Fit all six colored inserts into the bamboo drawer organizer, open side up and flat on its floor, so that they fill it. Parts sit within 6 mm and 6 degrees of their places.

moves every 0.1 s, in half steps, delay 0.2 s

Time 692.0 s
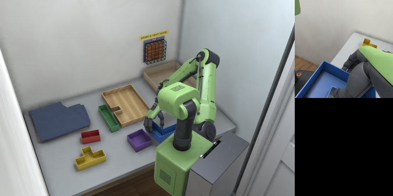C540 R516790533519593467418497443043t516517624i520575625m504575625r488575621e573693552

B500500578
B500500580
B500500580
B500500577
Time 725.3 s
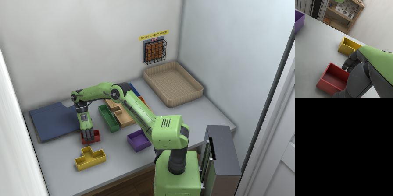C540 R429809541507600501527499404057t515510625i521583625m504582625r487583622e473730537

Rt500504500i500495500m500495500r500495500
Rt500504500i500495500m500495500r500495500
Rt500499500i500495500m500499500r500495500
Rt500508499i500496499m500498499r500494500
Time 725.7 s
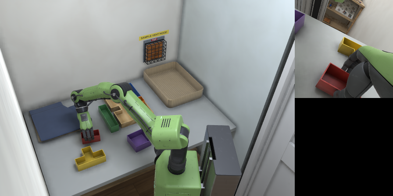C540 R429809541507600501527499404047t515514625i521576626m504576626r487577622e473730537

Rt501525495i500489498m500494498r500496500
Rt503540488i500482495m500490497r501495499
R500496500t503542486i500479494m500489496r501493498
R500476500t503542486i499476494m500486497
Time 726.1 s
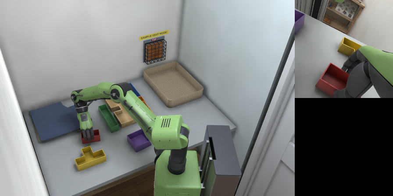C540 R429809541507600501527499404044t516516624i521574625m504575625r487574622e473730537

R499452502499500497500t502541486i499476493m501486496
R498420499497504497500
R499406497499512497500r501494499
R493428495504536501500
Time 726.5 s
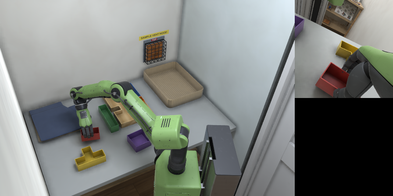C540 R429802541508600500527498404043t517517624i520574625m504574625r487573622e474729536

R487466490508562501500
R479494488504576500500
R473502485500576500500
R470506484496572500500
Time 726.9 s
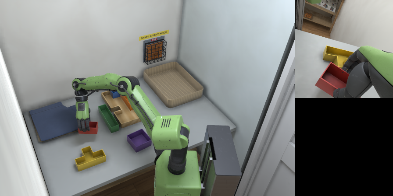C540 R427790540508600501496501400043t517517624i520574625m504574625r488573622e481721538

R469506486494566500500t500542485
R474506490494554500500
R479506492494538500500
R489504496496520500500
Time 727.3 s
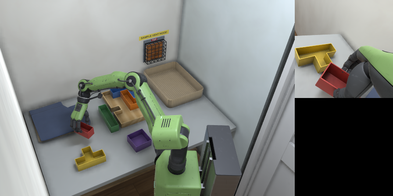C540 R422791537508600495453500412042t517517624i520574625m504574625r488573622e491719543

hold
hold
hold
B500500492
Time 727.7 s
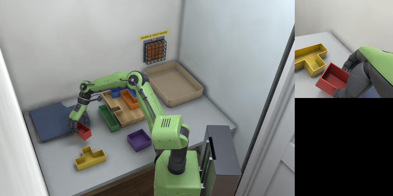C540 R419792536507599491438497422042t516517624i520574625m504574625r488573622e493719545

B500500477
R502498501500500500500 B500500458
B500500444
R501500503 B500500434
B500500429
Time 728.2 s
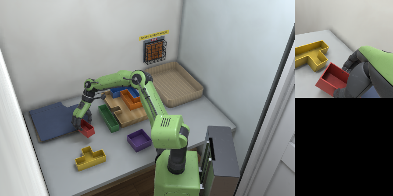C540 R425792543506599491434497425042t516517624i520574625m504574625r488573622e499719548

R502500501 B500500428
Rt500541486 B500500432
B500500440
B500500453
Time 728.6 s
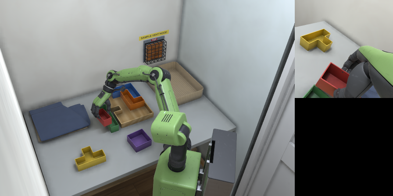C540 R448792565504599489420497440042t516517624i520574625m504574625r488573622e522719555

R497498497 B500500468
B500500486
R495500496
R497500497
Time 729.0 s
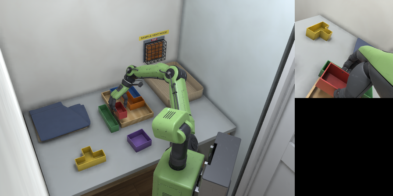C540 R468792578503599489412497452043t516516624i520574625m504574625r488573622e539719557

hold
hold
hold
R509508505499498502500
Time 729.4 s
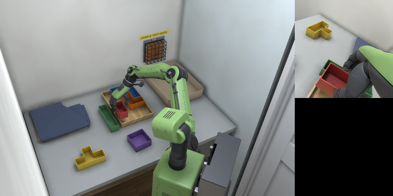C540 R468792577503599489412497453043t516516624i520574625m504574625r488573622e540719557

R515516512500496506500
R513524510500496504500
R507528505t499542486i500477494
R501526498503498499500
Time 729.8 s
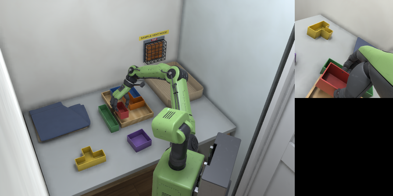C540 R469793578502599489413496452043t516516624i520574625m504574625r488573622e541721558

R499524497
R499522497504500501500
R498522499
R496524499504500500500
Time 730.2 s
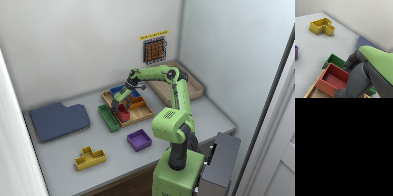C540 R470799579501599490414496450043t514516624i521574625m504574625r488574622e541723559

R495526496505500498500
R496530500503500497500
R498524499503500497500
R499512497
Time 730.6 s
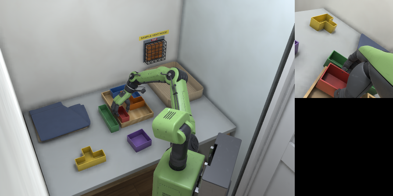C540 R470803578501600493414497450043t515516625i521574625m504574625r488574622e540724559

R498506499
hold
Rt501542486i500477494r500493498
hold
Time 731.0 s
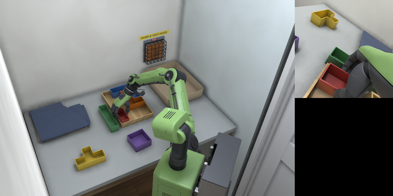C540 R470807578502600495413499450043t515516625i521574625m504574625r488574622e539725559

hold
Rt499522496i500488498m500494499r500497499
Rt499500500i499500500m500499500r500500501
Rt500499500i500501500m500501500r500502500
Rt500498500i500503500m500503500r500503500
Rt500498500i500504500m500504500r500504500
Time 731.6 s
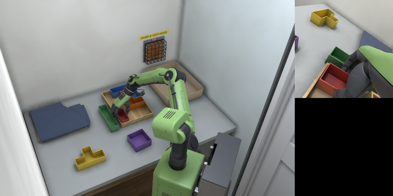C540 R469807578502600495413499450046t515514625i521575626m504574625r487574622e538725559

R501500498t500493499i500508500m500508500r500507500
Rr500508500
Rt500497500
Rt500501500r500502500
